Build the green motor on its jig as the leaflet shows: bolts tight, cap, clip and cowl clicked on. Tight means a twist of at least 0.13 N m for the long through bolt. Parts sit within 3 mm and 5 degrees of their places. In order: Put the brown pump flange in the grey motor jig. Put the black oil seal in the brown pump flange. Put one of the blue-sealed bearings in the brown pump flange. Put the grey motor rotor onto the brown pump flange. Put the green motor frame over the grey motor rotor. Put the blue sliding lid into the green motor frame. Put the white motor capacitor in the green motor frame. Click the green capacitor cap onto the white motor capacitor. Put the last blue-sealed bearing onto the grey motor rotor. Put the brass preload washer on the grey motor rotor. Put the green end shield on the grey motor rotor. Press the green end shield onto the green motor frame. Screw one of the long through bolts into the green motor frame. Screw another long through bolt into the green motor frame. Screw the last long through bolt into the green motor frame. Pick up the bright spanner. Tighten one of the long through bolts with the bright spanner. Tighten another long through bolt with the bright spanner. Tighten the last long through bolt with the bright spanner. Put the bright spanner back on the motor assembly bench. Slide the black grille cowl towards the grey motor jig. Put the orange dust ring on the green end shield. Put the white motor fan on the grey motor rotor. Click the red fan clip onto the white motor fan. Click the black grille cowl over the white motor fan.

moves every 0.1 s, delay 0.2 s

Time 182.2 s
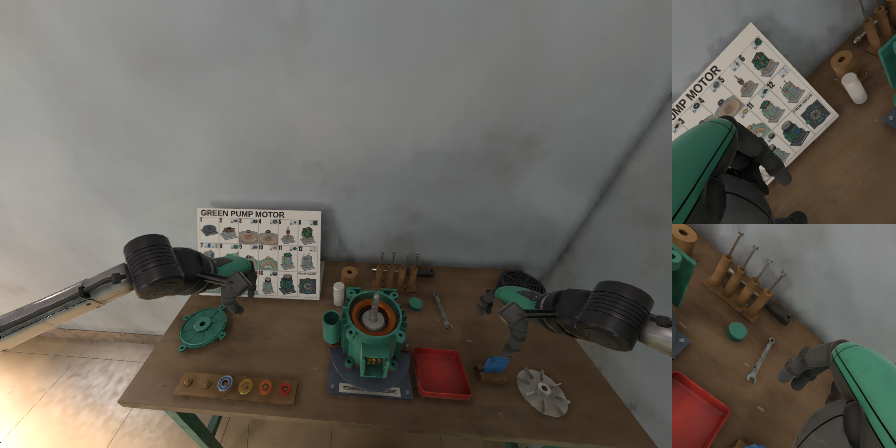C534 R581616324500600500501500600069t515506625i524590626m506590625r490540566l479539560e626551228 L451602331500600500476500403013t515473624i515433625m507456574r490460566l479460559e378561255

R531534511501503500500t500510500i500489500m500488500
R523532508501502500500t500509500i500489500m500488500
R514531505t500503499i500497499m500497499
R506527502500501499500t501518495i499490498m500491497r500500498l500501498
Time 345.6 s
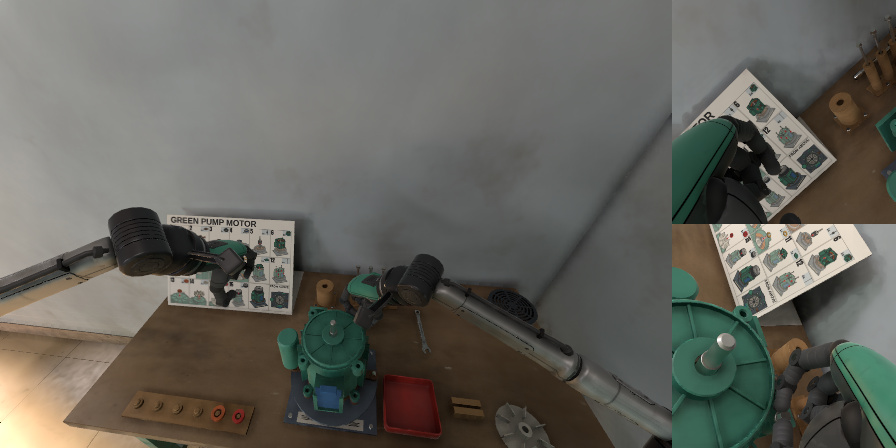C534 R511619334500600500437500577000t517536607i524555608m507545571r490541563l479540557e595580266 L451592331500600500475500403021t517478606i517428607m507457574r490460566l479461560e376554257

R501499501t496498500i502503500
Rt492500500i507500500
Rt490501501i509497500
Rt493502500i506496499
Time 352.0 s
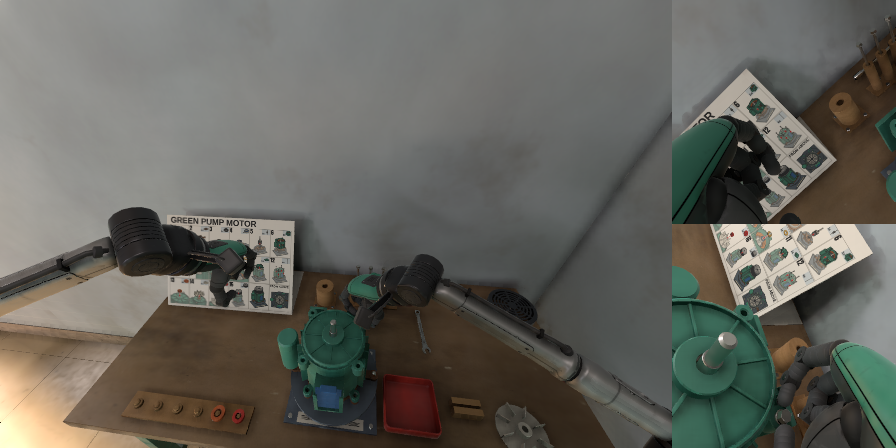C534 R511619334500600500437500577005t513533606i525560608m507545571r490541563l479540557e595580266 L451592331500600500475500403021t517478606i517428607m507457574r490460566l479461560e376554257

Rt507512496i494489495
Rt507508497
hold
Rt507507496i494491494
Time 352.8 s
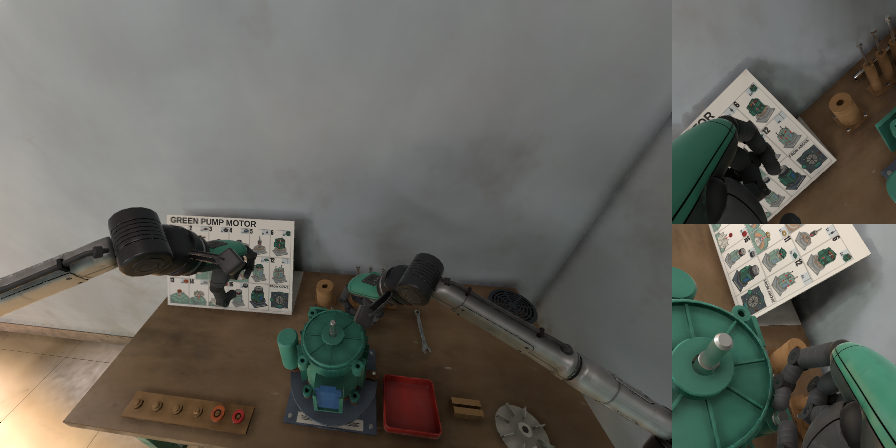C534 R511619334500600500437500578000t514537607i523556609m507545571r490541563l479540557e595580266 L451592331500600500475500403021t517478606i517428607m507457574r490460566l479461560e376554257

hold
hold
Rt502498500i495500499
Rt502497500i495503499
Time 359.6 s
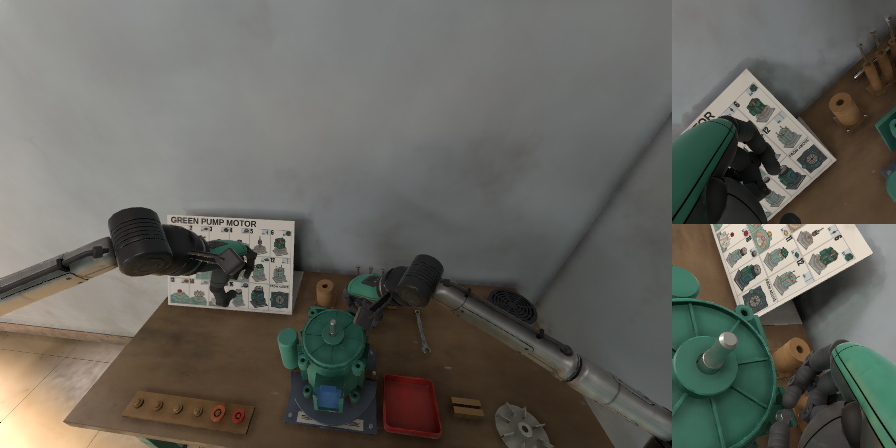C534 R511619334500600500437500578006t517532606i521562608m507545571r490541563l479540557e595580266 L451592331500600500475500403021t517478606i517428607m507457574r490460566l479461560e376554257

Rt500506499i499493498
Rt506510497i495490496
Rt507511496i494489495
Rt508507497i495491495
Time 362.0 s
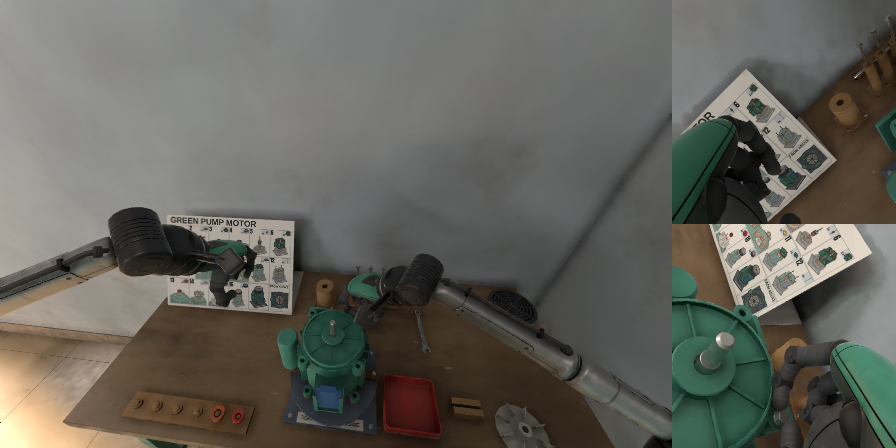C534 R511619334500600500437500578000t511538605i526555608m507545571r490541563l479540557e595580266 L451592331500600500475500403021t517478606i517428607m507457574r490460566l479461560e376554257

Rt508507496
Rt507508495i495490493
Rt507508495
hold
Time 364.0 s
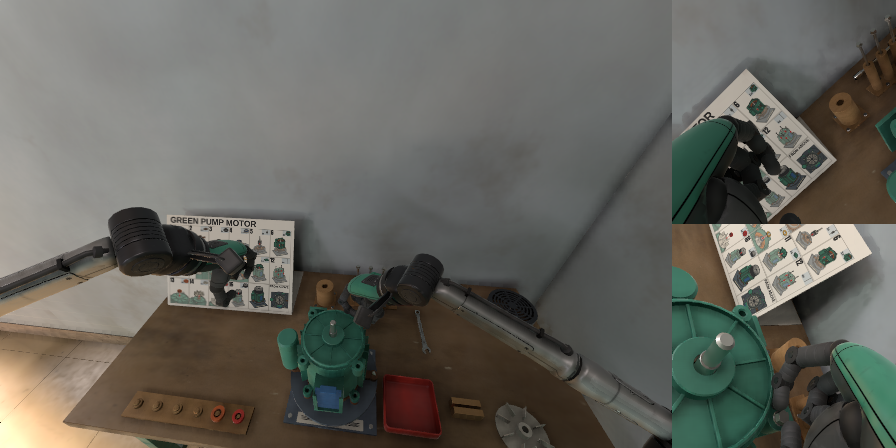C534 R511619334500600500437500578000t510538606i526556609m507545571r490541563l479540557e595580266 L451592331500600500475500403021t517478606i517428607m507457574r490460566l479461560e376554257

Rt509508495i496490493
hold
Rt507509494
Ri494490493
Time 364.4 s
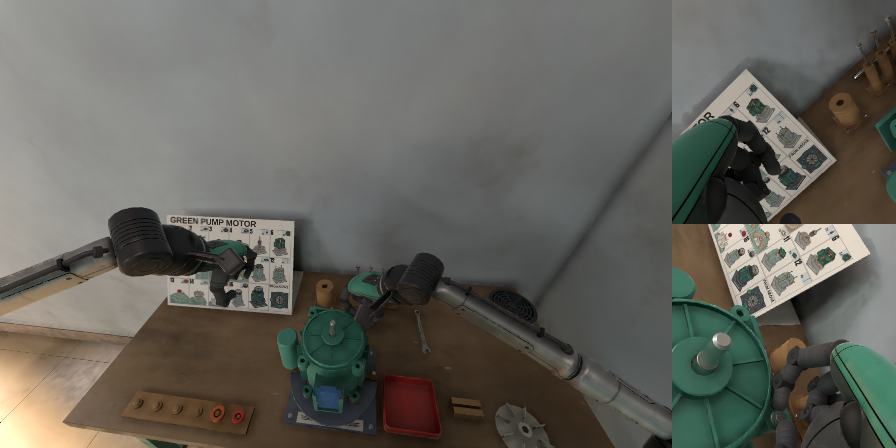C534 R511619335500600500437500578000t515537607i527555609m507545571r490541563l479540557e595580266 L451592331500600500475500403021t517478606i517428607m507457574r490460566l479461560e376554257

Rt507510494
hold
Ri498490494
Rt502497500i496503499
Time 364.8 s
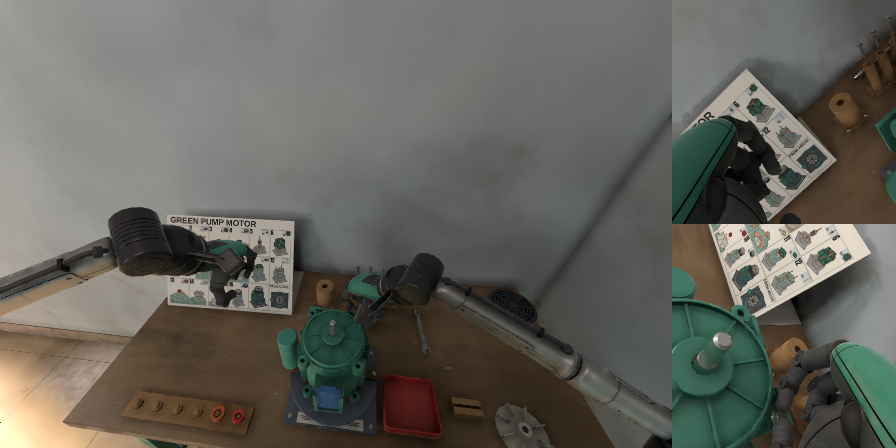C534 R511619334500600500437500578000t518537606i522556609m507545571r490541563l479540557e595580266 L451592331500600500475500403021t517478606i517428607m507457574r490460566l479461560e376554257

Rt502496500i497505499
Rt500496500
Rt496498500i503503500
Rt492500500i508500500
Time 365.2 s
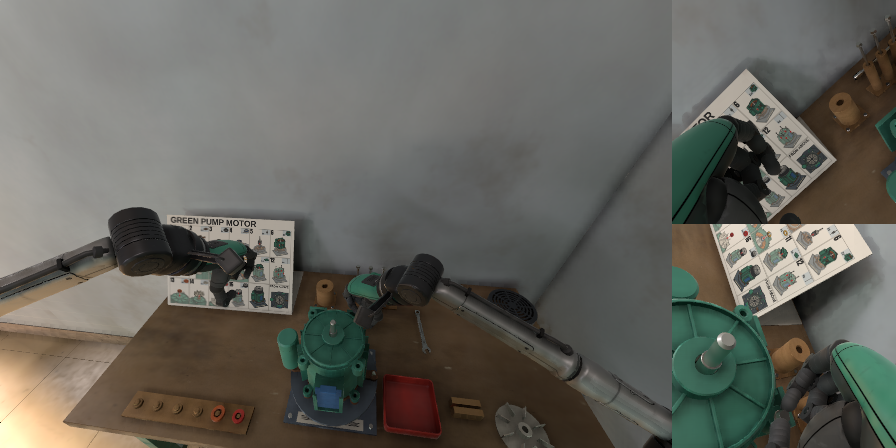C534 R511619334500600500437500577004t520533606i518561608m507545571r490541563l479540557e595580266 L451592331500600500475500403021t517478606i517428607m507457574r490460566l479461560e376554257

Rt490501500i509497500
Rt493502500i506496500
Rt499505499i500493498
Rt505509497i496490496
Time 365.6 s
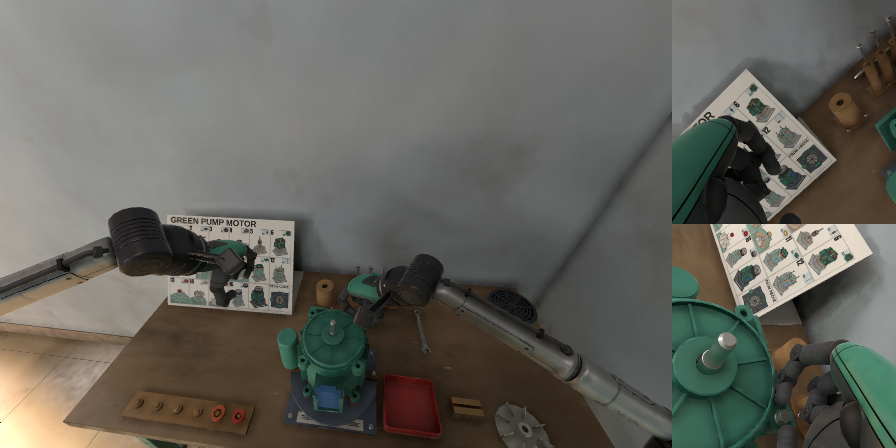C534 R511619334500600500437500578003t510534606i527559608m507545571r490541563l479540557e595580266 L451592331500600500475500403021t517478606i517428607m507457574r490460566l479461560e376554257

Rt507511496i494488495
Rt507508498i495491496
Rt507508497i494491495
Rt507508496i494491494
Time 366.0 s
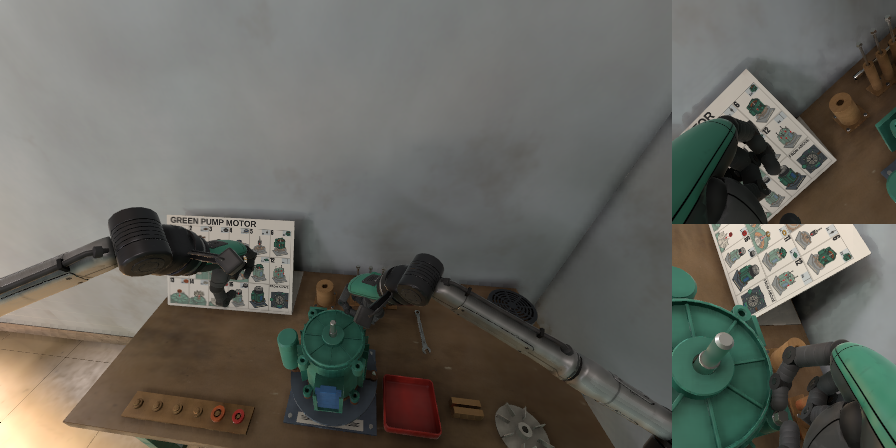C534 R511619334500600500437500578000t512537606i527554608m507545571r490541563l479540557e595580266 L451592331500600500475500403021t517478606i517428607m507457574r490460566l479461560e376554257

Rt507508495
Rt506509494i499490493
Ri501491494
Ri500490494
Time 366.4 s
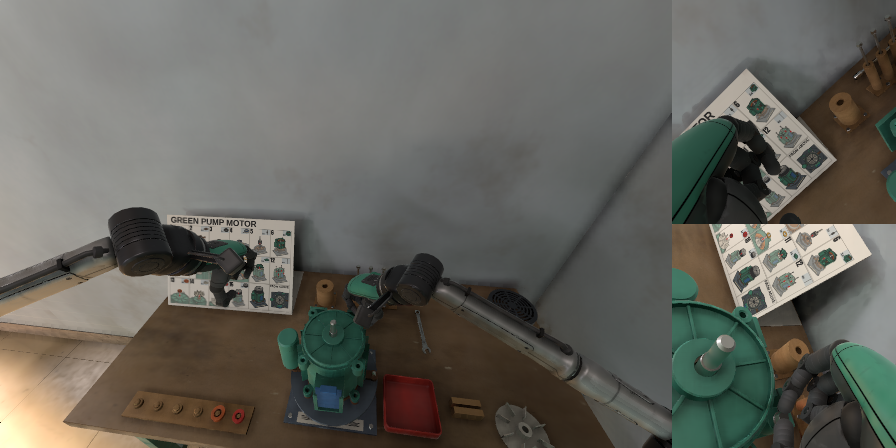C534 R511619334500600500437500578000t517536607i520556609m507545571r490541563l479540557e595580266 L451592331500600500475500403021t517478606i517428607m507457574r490460566l479461560e376554257

Rt504510495
hold
Rt501498500i500501499
Rt502497499i500504499
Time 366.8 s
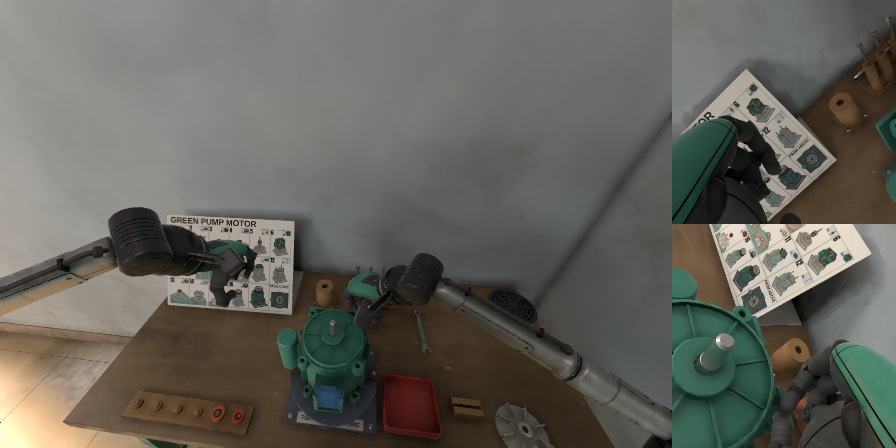C534 R511619334500600500437500578000t519536606i518557609m507545571r490541563l479540557e595580266 L451592331500600500475500403021t517478606i517428607m507457574r490460566l479461560e376554257

Rt501496499i499505499
Rt498497500i502503500
Rt493499500i506501500
Rt490501501i509498500
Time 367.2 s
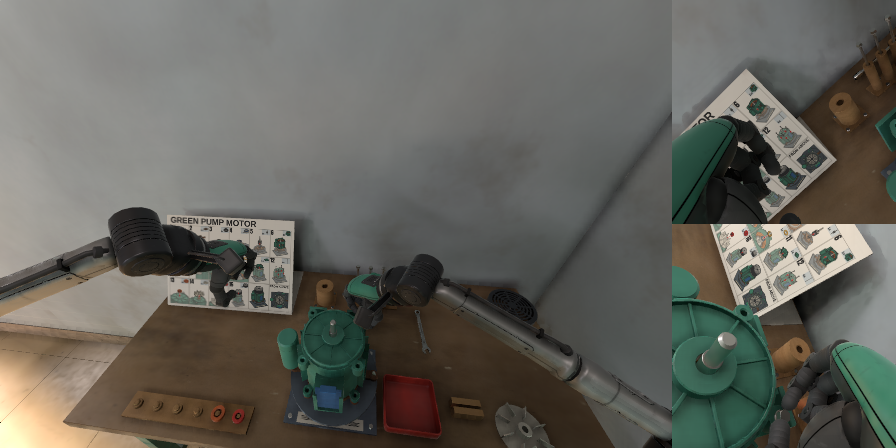C534 R511619334500600500437500578005t520533605i518561608m507545571r490541563l479540557e595580266 L451592331500600500475500403021t517478606i517428607m507457574r490460566l479461560e376554257

Rt491502501i508497500
Rt497503500i503495499
Rt503508498i497491498
Rt507511496i494488495
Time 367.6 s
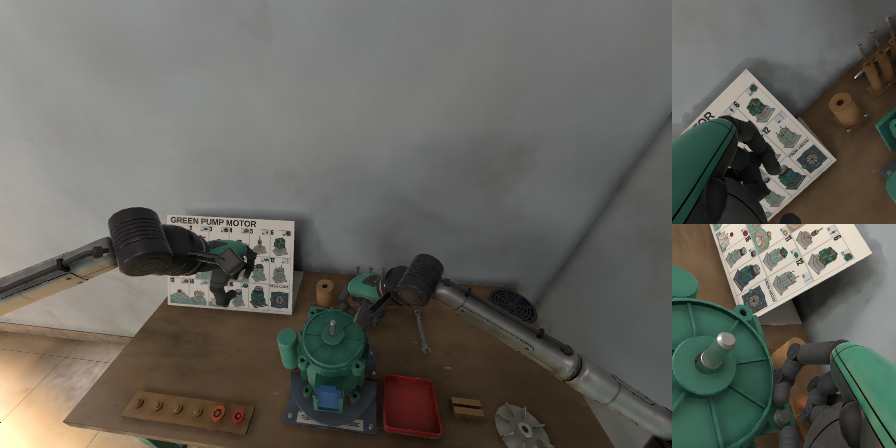C534 R511619334500600500437500578003t509534606i528559608m507545571r490541563l479540557e595580266 L451592331500600500475500403021t517478606i517428607m507457574r490460566l479461560e376554257

Rt508508497
Ri495491495
hold
Rt507508496i494491494
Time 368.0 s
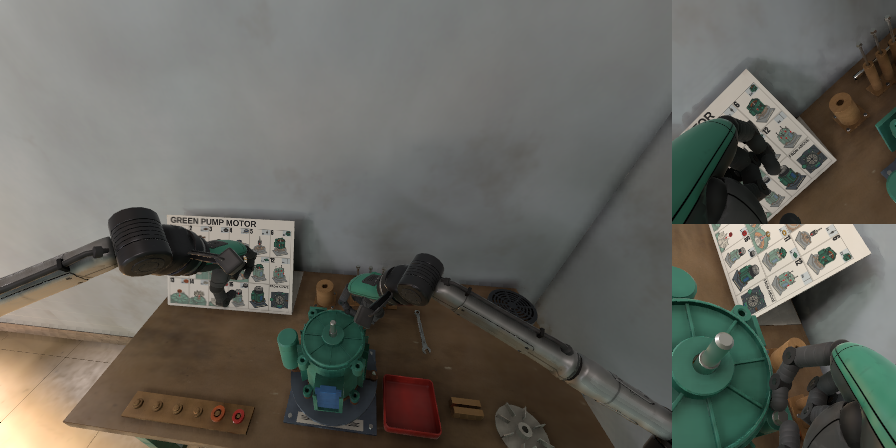C534 R511619334500600500437500578000t513538606i527554608m507545571r490541563l479540557e595580266 L451592331500600500475500403021t517478606i517428607m507457574r490460566l479461560e376554257

Rt507508495
Rt507509494
Ri498490494
Rt505510495
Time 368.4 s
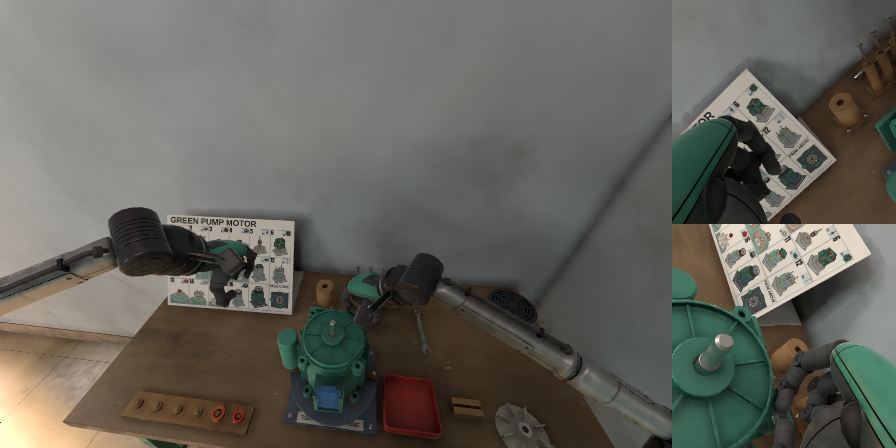C534 R511619334500600500437500578000t516537606i522556609m507545571r490541563l479540557e595580266 L451592331500600500475500403021t517478606i517428607m507457574r490460566l479461560e376554257

hold
Rt502498500i499500499
Rt502497500i499503499
Rt502496499i499505499
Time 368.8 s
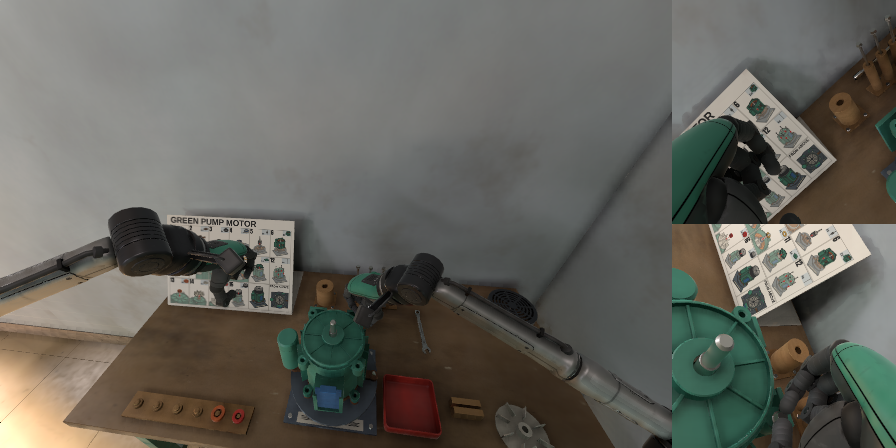C534 R511619334500600500437500578000t518536606i518556609m507545571r490541563l479540557e595580266 L451592331500600500475500403021t517478606i517428607m507457574r490460566l479461560e376554257

Rt499497500i500504500
Rt495499500i504502500
Rt491501501i508499500
Rt490502501i509497500
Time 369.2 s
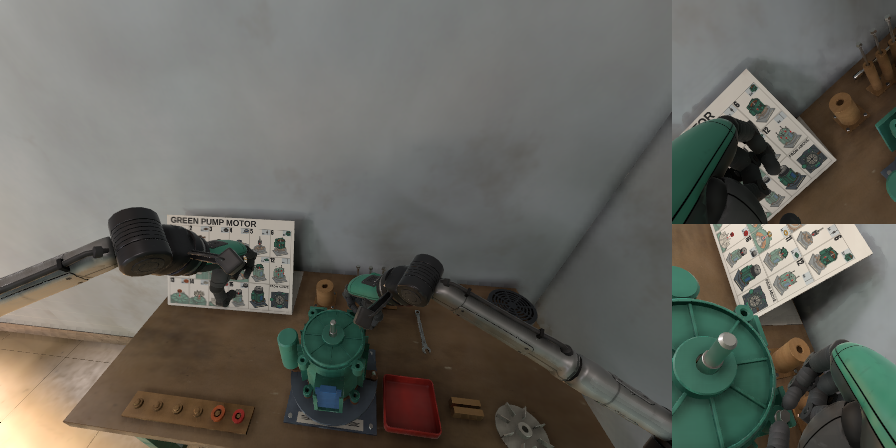C534 R511619334500600500437500578006t518533606i519561608m507545571r490541563l479540557e595580266 L451592331500600500475500403021t517478606i517428607m507457574r490460566l479461560e376554257

Rt494503500i505496500
Rt500506498i499493498
Rt506510497i495489496
Rt507511496i494489495
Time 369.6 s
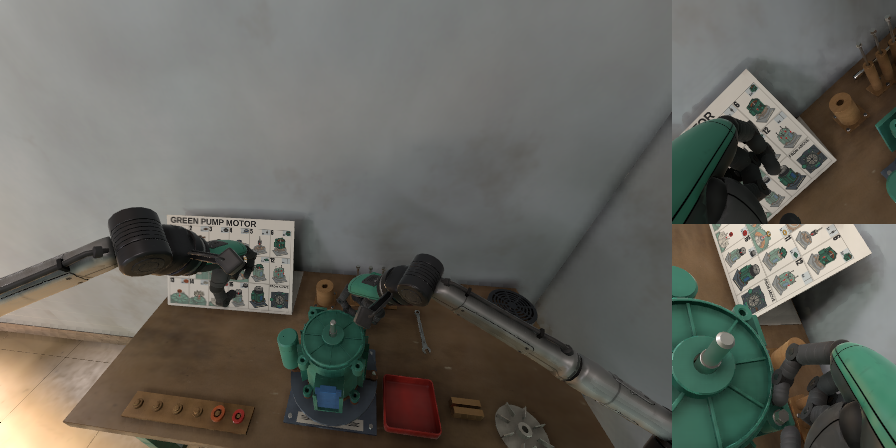C534 R511619334500600500437500578000t509536606i527557608m507545571r490541563l479540557e595580266 L451592331500600500475500403021t517478606i517428607m507457574r490460566l479461560e376554257

Rt508507497
hold
Rt507508495i499491494
Rt505508495
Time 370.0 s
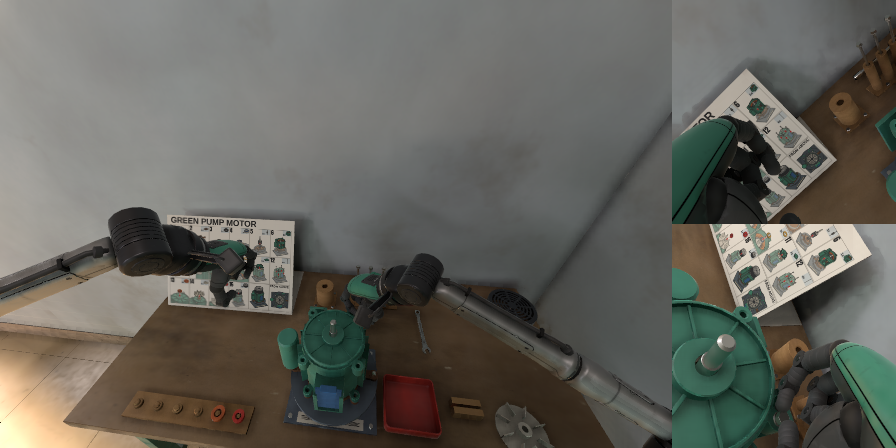C534 R511619334500600500437500578000t514537607i522556609m507545571r490541563l479540557e595580266 L451592331500600500475500403021t517478606i517428607m507457574r490460566l479461560e376554257

Rt505509495i499490494
Rt505509495i498490493
hold
Rt505509495
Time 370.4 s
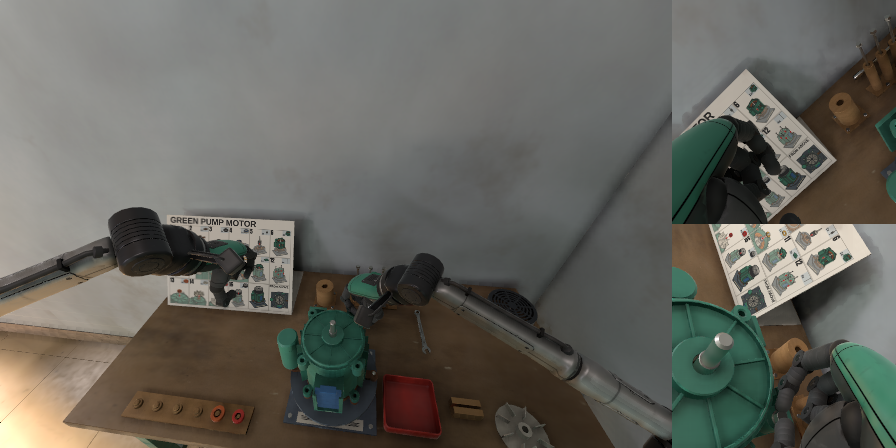C534 R511619334500600500437500578000t516537606i522556609m507545571r490541563l479540557e595580266 L451592331500600500475500403021t517478606i517428607m507457574r490460566l479461560e376554257

hold
Rt502497500i498501499
Rt503496500i498504499
Rt501496500i498505499
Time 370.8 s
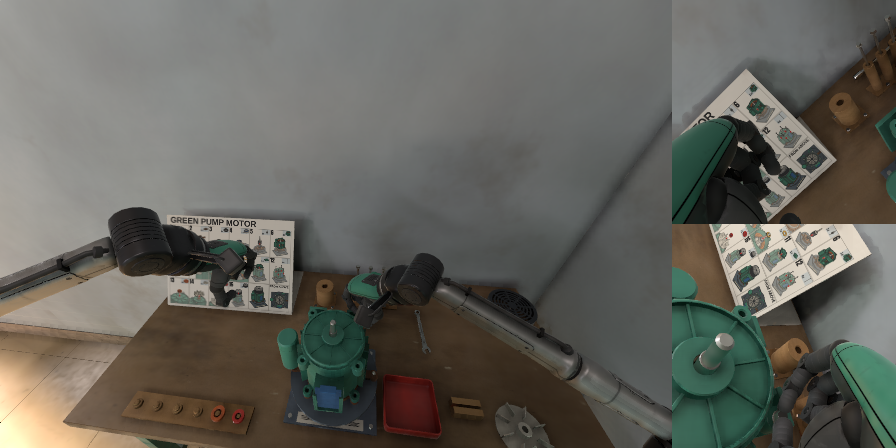C534 R511619334500600500437500578000t518536606i520557609m507545571r490541563l479540557e595580266 L451592331500600500475500403021t517478606i517428607m507457574r490460566l479461560e376554257

Rt497497500i502503500
Rt492499500i506500500
Rt490501500i509497500
Rt492502501i507496500
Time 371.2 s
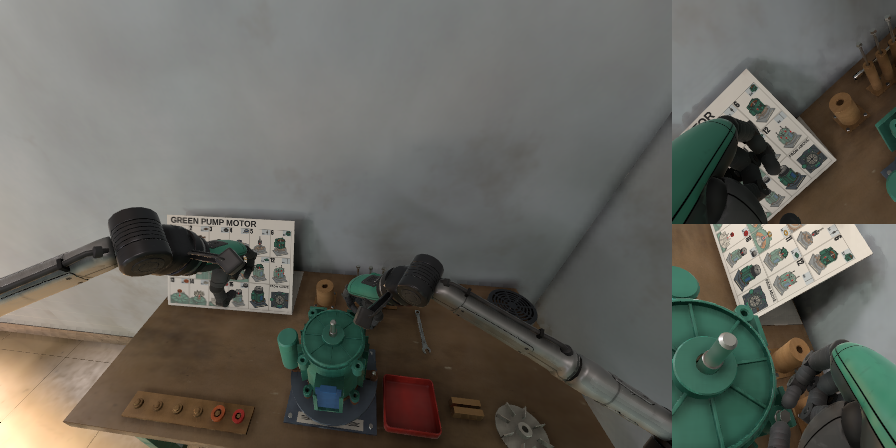C534 R511619334500600500437500578006t518533606i520561608m507545571r490541563l479540557e595580266 L451592331500600500475500403021t517478606i517428607m507457574r490460566l479461560e376554257

Rt498504500i502494499
Rt504509498i496491497
Rt507512496i494489495
Rt508508497
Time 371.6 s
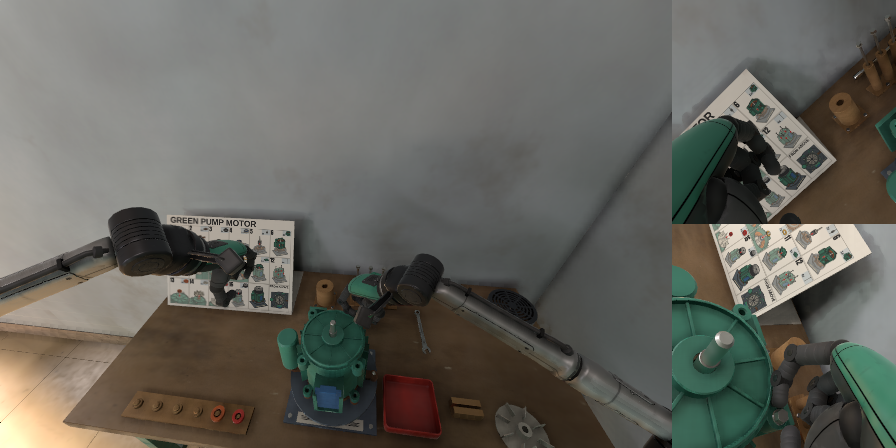C534 R511619334500600500437500578000t511537606i526555607m507545571r490541563l479540557e595580266 L451592331500600500475500403021t517478606i517428607m507457574r490460566l479461560e376554257

hold
hold
Rt506508496i495491494
Rt506508495i495491493
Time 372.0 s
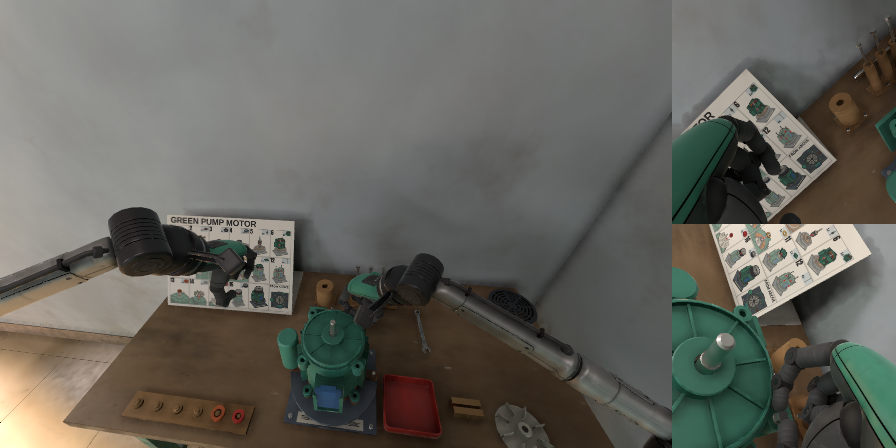C534 R511619334500600500437500578000t514538606i526555609m507545571r490541563l479540557e595580266 L451592331500600500475500403021t517478606i517428607m507457574r490460566l479461560e376554257

Rt506508495
Ri497490493
R502501502t505509495
hold
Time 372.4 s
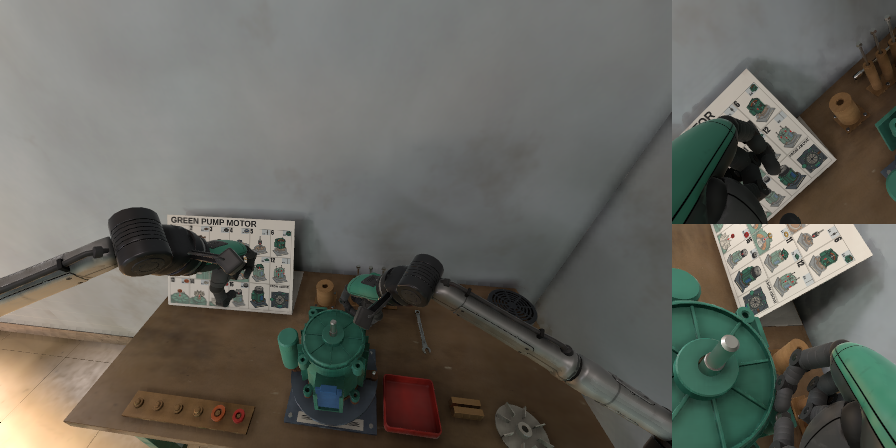C534 R511619334500600500437500577000t518537606i523555608m507545571r490541563l479540557e595580266 L451592331500600500475500403021t517478606i517428607m507457574r490460566l479461560e376554257

Rt501497500i496502500
Rt500496500i495505500
Rt500495500i496506500
Rt498496501i500504500
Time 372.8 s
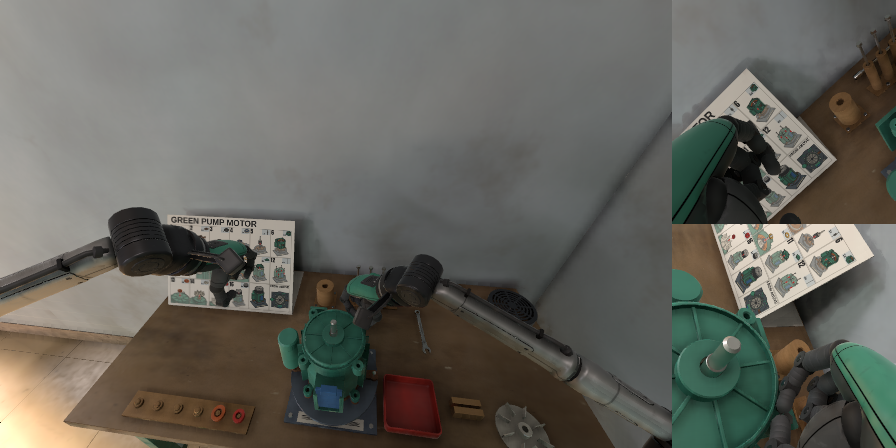C534 R511619334500600500437500577000t520537605i521557608m507545571r490541563l479540557e595580266 L451592331500600500475500403021t517478606i517428607m507457574r490460566l479461560e376554257

Rt494499501i505501500
Rt490501500i508498500
Rt490502500i508497500
Rt495503499i504495499
